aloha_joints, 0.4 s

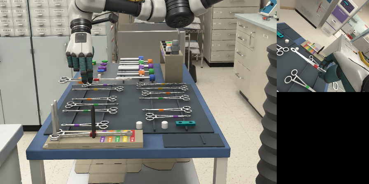R joints 25 60 67 88 -88 -68, 422 -562 140, 0 1 -100, 64 77 0, 8, tips 15 35 124, 24 57 125, 7 58 125, -10 43 55, -22 42 51. Torso joints 425. Base. Camera 1027 289 426, -66 -69 -31, -72 70 -1
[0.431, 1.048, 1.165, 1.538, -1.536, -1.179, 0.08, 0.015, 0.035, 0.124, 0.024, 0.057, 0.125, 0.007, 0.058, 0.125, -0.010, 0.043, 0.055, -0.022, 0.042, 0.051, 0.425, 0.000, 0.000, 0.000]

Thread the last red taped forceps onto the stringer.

[0.432, 1.044, 1.175, 1.534, -1.536, -1.169, 0.00, 0.017, 0.052, 0.119, 0.022, 0.050, 0.123, 0.006, 0.051, 0.122, -0.010, 0.044, 0.055, -0.021, 0.042, 0.051, 0.425, 0.000, 0.000, 0.000]
